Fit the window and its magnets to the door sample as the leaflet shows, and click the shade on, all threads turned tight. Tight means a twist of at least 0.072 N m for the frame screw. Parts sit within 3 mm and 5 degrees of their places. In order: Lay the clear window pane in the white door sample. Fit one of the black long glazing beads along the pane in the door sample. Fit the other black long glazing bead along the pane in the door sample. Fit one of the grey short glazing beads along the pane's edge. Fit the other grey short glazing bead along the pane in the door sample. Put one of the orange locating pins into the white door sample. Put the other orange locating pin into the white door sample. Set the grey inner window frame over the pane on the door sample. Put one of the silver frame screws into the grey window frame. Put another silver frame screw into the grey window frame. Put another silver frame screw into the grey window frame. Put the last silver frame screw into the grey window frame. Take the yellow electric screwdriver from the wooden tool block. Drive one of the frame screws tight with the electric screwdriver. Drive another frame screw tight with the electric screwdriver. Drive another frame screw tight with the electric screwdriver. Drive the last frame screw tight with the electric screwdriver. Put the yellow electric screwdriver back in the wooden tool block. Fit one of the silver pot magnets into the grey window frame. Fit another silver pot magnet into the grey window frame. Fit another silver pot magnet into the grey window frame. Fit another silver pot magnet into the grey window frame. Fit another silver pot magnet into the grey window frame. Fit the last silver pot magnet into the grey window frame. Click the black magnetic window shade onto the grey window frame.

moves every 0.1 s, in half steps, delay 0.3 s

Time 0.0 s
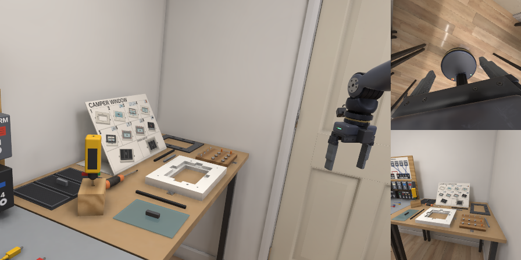C515 R618568441500600499594500534110e626467369

hold
B502499502
B507497507
R501500502 B514494513
B522491519
B529489526
B535487532
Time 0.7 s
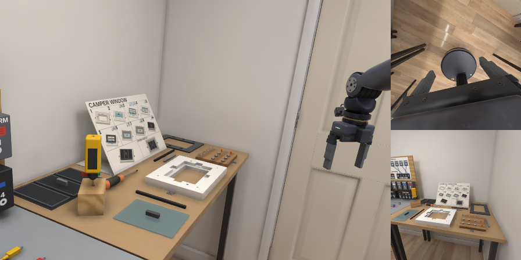C515 R616568442500600499594500535110e626467370

R500500500 B542484537
B547482542
B552480547
B556479551
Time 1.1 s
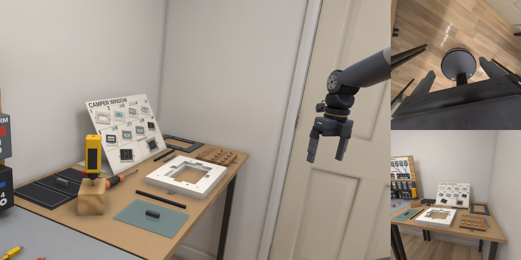C515 R607568455500600499590500543110e624467382

B561478554
B563478557
B564477558
B566476559
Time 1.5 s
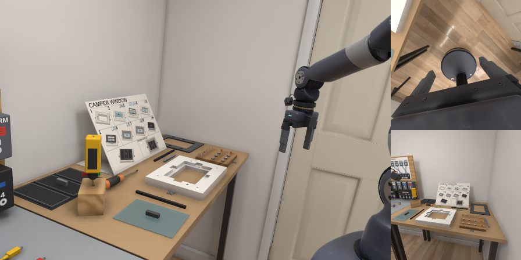C515 R586568478500600499582500558110e614467411

B567476559
B566477559
B565477558
B562477556
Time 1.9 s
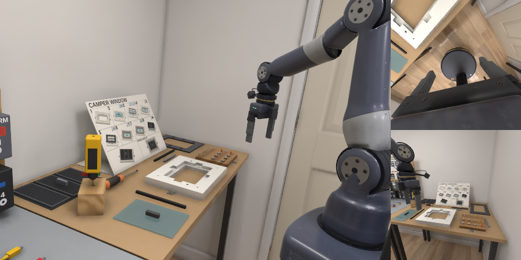C515 R560568498500600499570501571110e599467437

B559478554
B555480550
B551481546
B546483541
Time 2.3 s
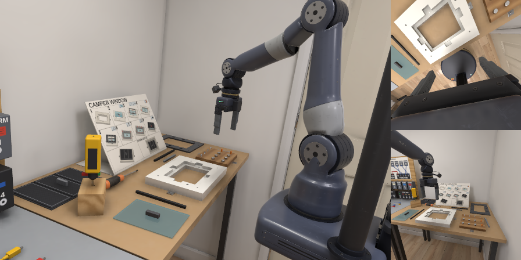C515 R535568511500600499558501581110e585467454

B541485537
B534487531
B527489524
B521491519
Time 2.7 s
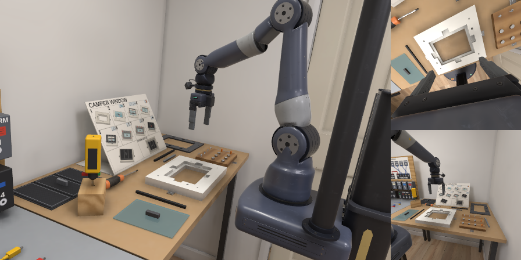C515 R511568518501600499547501588110e568467469

B513495513
B506498505
hold
hold
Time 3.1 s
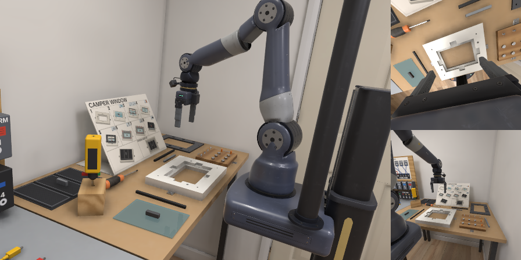C515 R498568521501600499540501592110e558467477

R499506489
R497512475500500500460
R492524453500500500460
R490534434500498500460
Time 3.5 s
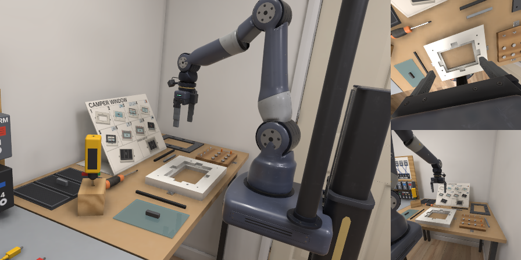C515 R497568520501600499540500592110e556467478

R485540420500498500460
R484544414499498503460
R485548411499498503460
R484548410498500501460
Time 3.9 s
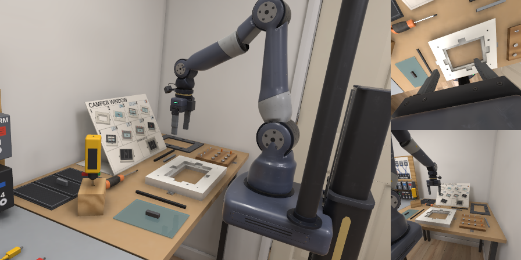C515 R495575507501600500539500592078e555467475

R484548408498500501464
R484546410
R484546410500498500500
R484546410
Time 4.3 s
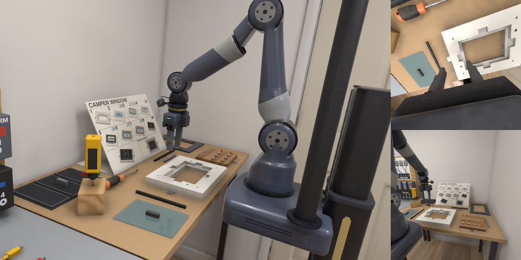C515 R491586487500600500538500592042e549468472

R484548410498498501500
R484548410
R483548410498498501500
R483548410
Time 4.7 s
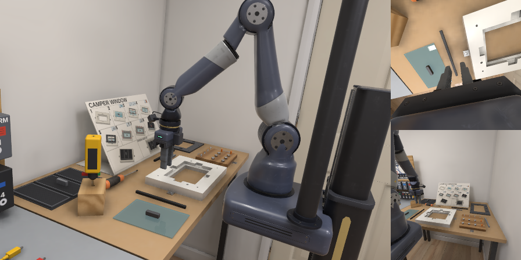C515 R488595470501600501538499593024e542470468

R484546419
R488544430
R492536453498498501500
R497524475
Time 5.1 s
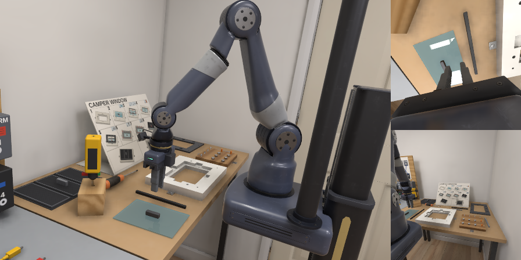C515 R484606450501600501537499593024e530475459

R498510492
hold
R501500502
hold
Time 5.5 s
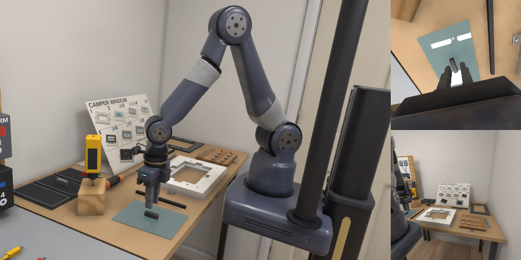C515 R482613441501600501536499593024e523480452

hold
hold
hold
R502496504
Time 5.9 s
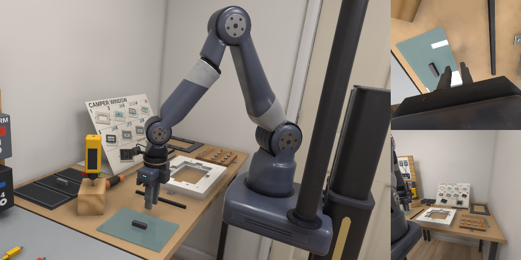C515 R482613441500600500536500593024e523481452

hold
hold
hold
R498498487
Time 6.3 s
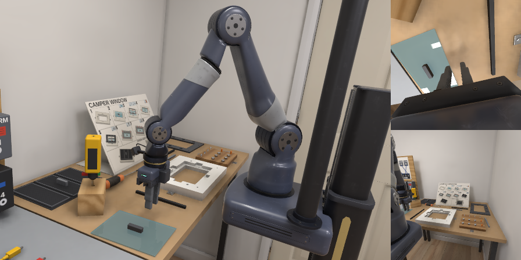C515 R482613441500600500536500593024e523481452

R491496473
R486494458498502501500
R482492446498504501500
R482490440
R482490440500502500500
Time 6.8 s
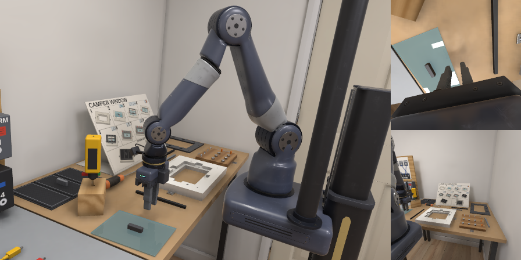C515 R481613438500600500536500593024e523481450

R484492454
R489494468498502501500
R495496485
R501498497
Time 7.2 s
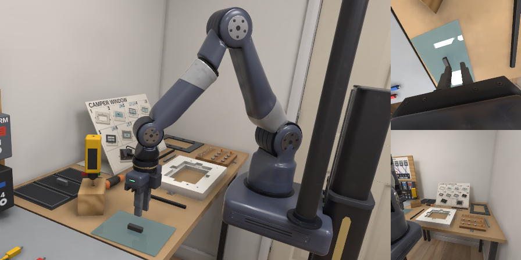C515 R477611426500600500538500593024e522483444

hold
hold
R498494496499500498500
R495490494
hold
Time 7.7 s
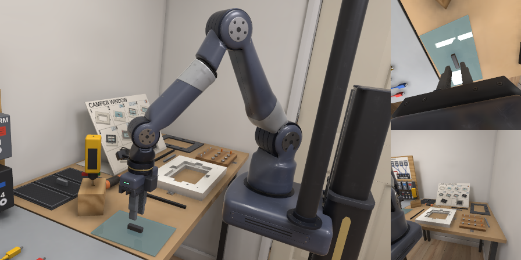C515 R475610421500600499539501592024e522484442

hold
hold
R501498502
hold
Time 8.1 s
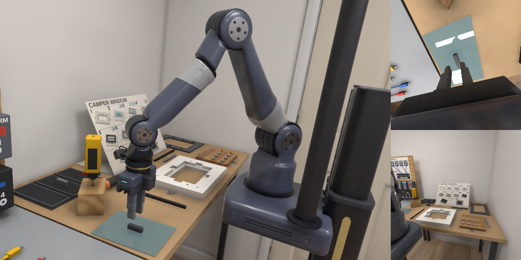C515 R474609420501600499539501592024e522484442

R500498500500498500500
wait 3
R501508502500498500500
R500518500500496500500
R500528500500494500500
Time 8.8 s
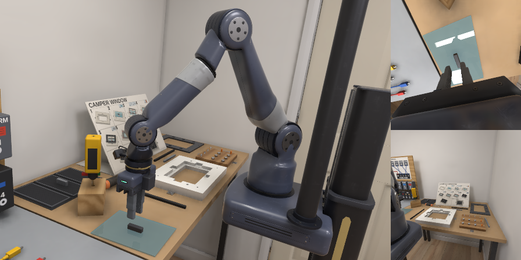C515 R474609420501600499538500593024e522484442

R502532499500494500500
R502528499
R501520502
R501510502500500500500
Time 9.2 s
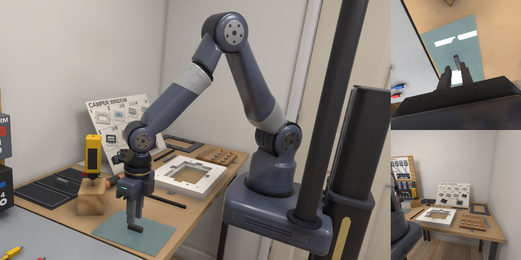C515 R474614420501600499535500594024e520486441

hold
hold
R501498502500500500476
hold
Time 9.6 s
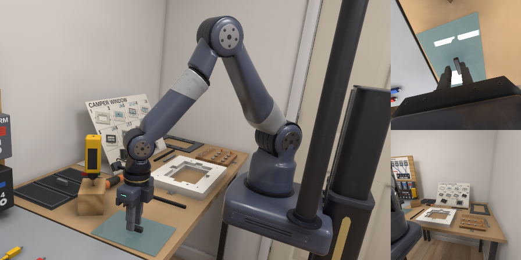C515 R474618420501600500534500594024e517489440

hold
hold
hold
hold
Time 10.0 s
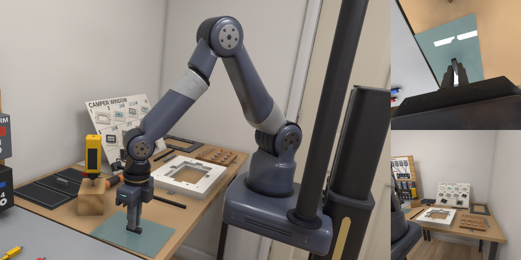C515 R474618420501600500534500594012e517489439

R503498501500500500524
hold
hold
hold
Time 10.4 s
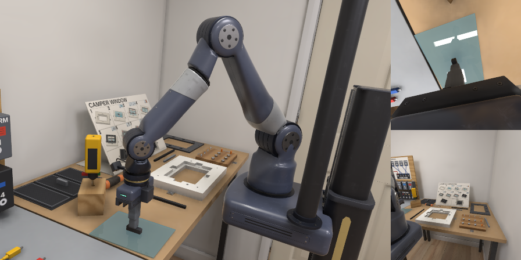C515 R474618420501600500534500594000e517489440

hold
hold
R501500502
R503506501
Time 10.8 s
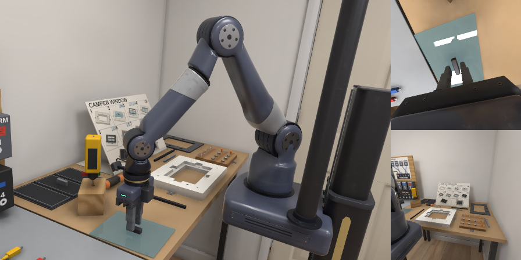C515 R474618420501600500534500594024e517489439

R503510501
R503512501
R502512499501500502500
hold
R503502501
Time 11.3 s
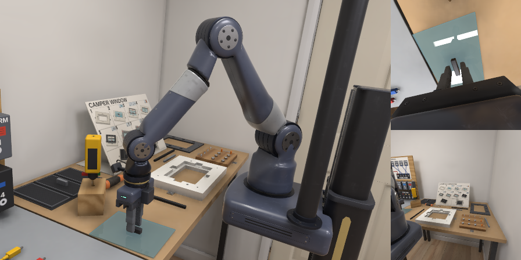C515 R474619420502600500534500594024e516489439

hold
R503500501500500500476
hold
R501498502
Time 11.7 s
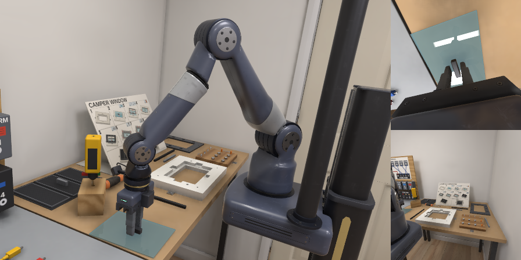C515 R474621420501600500534499594024e515490438

hold
hold
hold
hold
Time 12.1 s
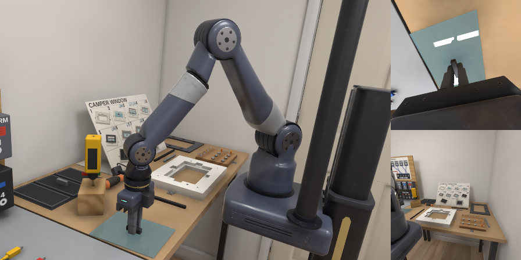C515 R475621420501600500534499594011e515491438

hold
R503486501
R503470501
R502448504
R504434507
R511442526
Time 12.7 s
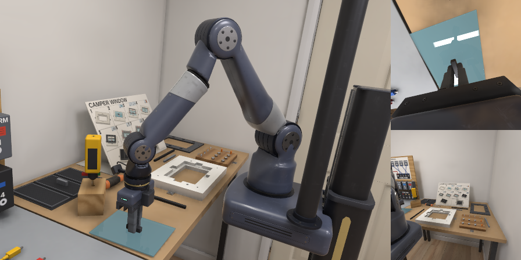C515 R475618420501600500534499594011e517489439

R518464549500498500500
R525484573500488500500
R532494587500476500500
R533498589500468500500
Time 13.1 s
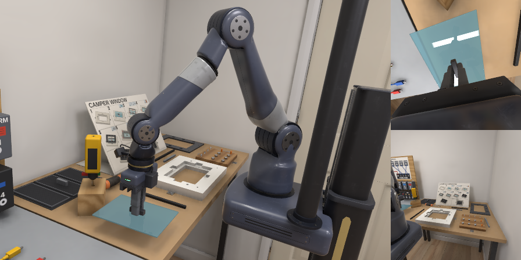C515 R476608424501600500534500594011e523483443

R530498583500464500500
R528498580500464500500
R527498578500464500500
R526498576500464500500
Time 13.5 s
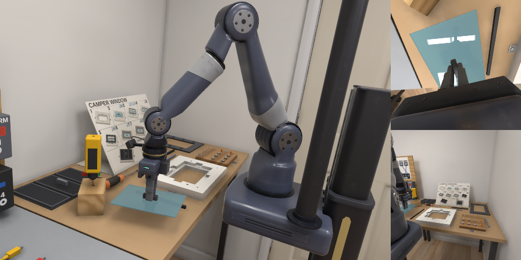C515 R482606441501600499515501599011e527478452

R526498576498464501500
R529500577500462500500
R528498575500462500500
R526498576500464500500
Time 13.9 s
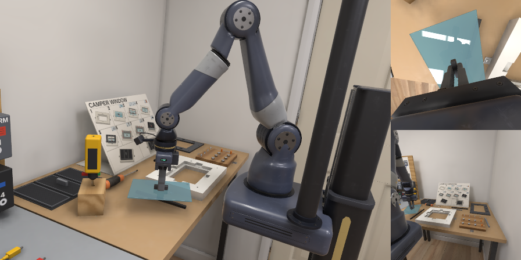C515 R488606458501600498487502599011e530475461

R527498574500464500500
R527498574500462500500
R526500576500464500500
R527500578500464500500
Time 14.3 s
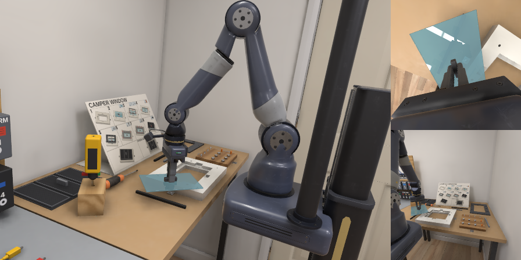C515 R494606475501600497461503592011e533473470

R526498576500462500500
R528498575500462500500
R526500576500464500500
R526500574500464500500
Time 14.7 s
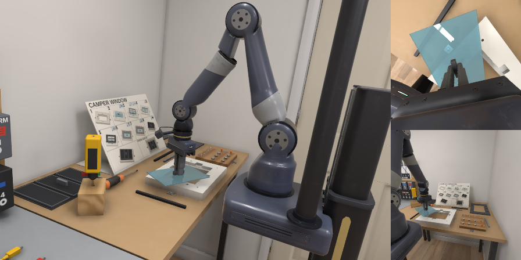C515 R500606491502600496437504577011e536473478

R526502572500464500500
R522508563500466500500
R519512553500470500500
R511514532500478500500
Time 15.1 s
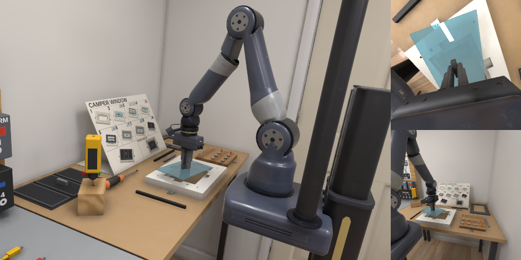C515 R506606507502600495418505557011e539474487

R505514515502488499500
R503508505502494499500
hold
hold
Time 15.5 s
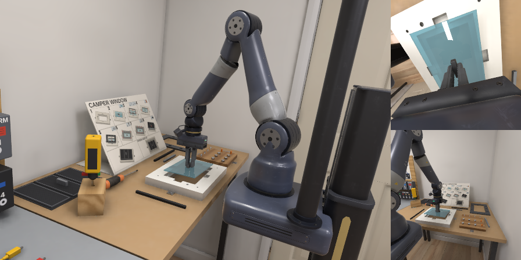C515 R509609516503600495408505540011e539476494

hold
hold
hold
R499498498
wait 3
R502502499
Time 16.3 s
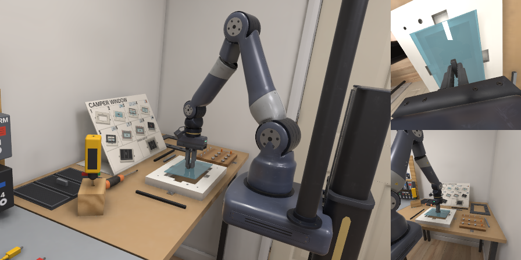C515 R509610517503600495408505538011e538477494

R504506498497500499500
R504508498
R502508499
R502508499
R499506503
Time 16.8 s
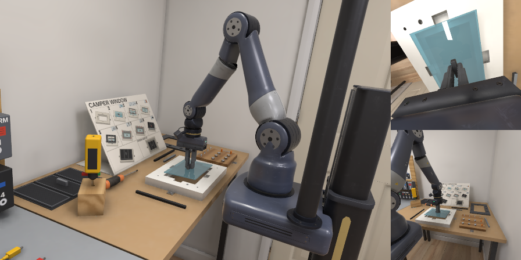C515 R509611516504600495408505538011e537477495

R500504504
R501506502
R500508500501500502500
R502508499504500503500
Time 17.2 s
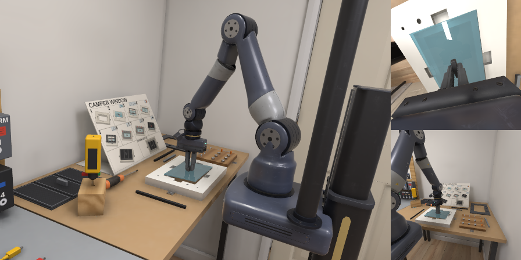C515 R509613516504600494408506538011e536478496

R502508499504500504500
R501508497504500504500
R501508497506500504500
R502508499
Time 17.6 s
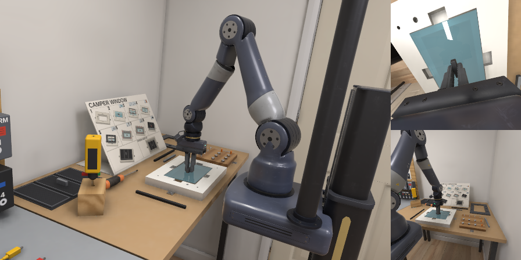C515 R509615517503600495408504538011e535479497

hold
hold
hold
hold
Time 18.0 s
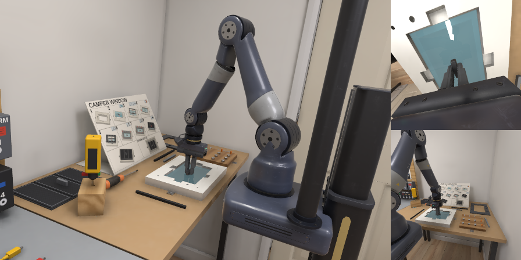C515 R509617516500600499408501538011e534480497

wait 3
R502500499500500500513
hold
hold
R500498500
hold
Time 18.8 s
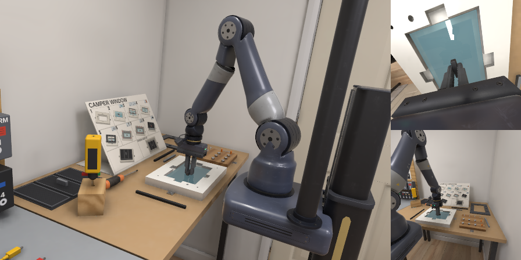C515 R509617517500600499408501538012e534480497

R500492500
R500484500
R502478499500504500500
R502478499500510500496
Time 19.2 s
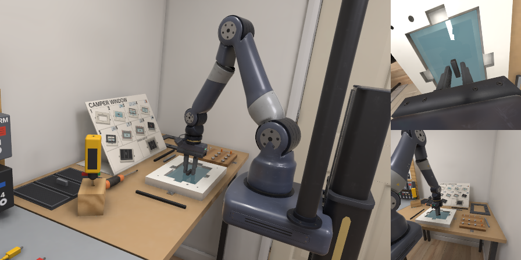C515 R509617516500600499408501538024e534480497

R499480494500516500500
R494482487500522500500
R490486476498528501500
R485490465498534501500
